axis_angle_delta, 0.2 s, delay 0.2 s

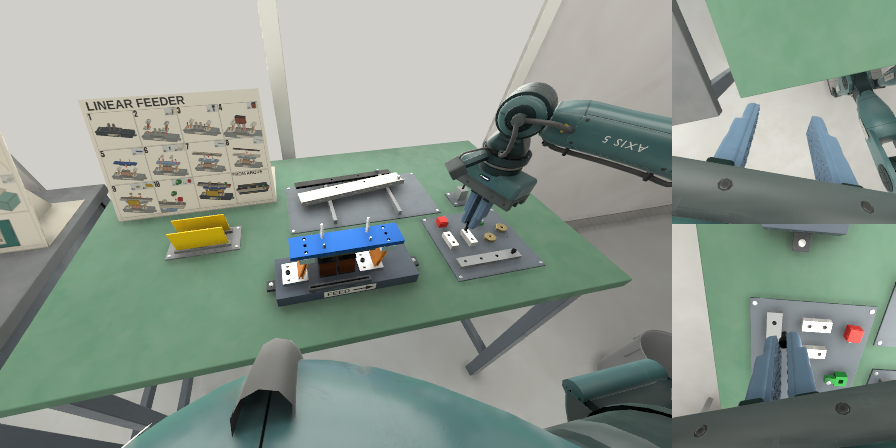R 413 -345 140, 0 -1 -100, 95 30 -1, 8. L 329 414 233, 1 0 -100, -43 -90 -1, 45. Base. Head -11 45. Camera 109 -16 490, 69 -14 -71, -19 -98 0

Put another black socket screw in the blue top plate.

right position: 0.8 6.4 1.8; rotation: 0.02 0.02 1.00 27.9; gripper: 0.0
left position: 0.0 0.0 0.0
base: 0.0 0.0 0.0
